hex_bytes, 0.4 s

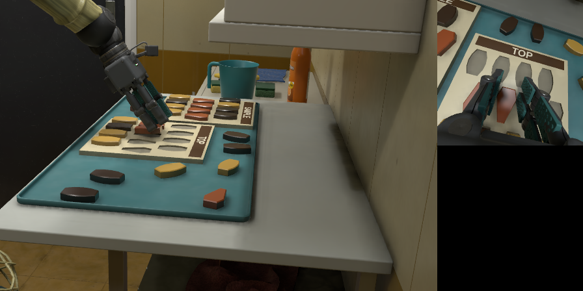R -120 334 1166, 58 82 -5, -10 1 -99, 34. Camera 390, 1 32 95, 100 -5 0

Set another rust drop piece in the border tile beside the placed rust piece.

7C680882B7EF7CC7FFC77
